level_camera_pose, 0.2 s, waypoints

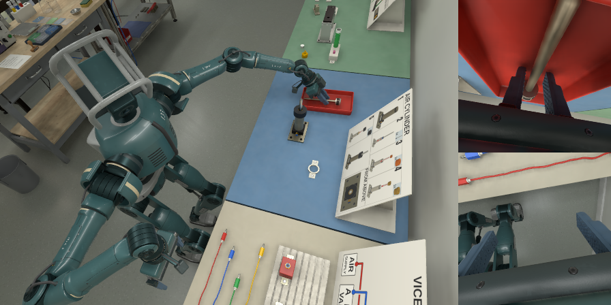R -279 799 209, 0 100 0, -29 0 -96, 110. L 326 964 970, 59 78 -22, 34 1 94, 25. Base. Camera 1844, -11 80 59, 99 14 0
R430700302500600500471500404110 L581741492559578478534501594025 B500500500

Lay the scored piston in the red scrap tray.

L581741492559578478535500594026
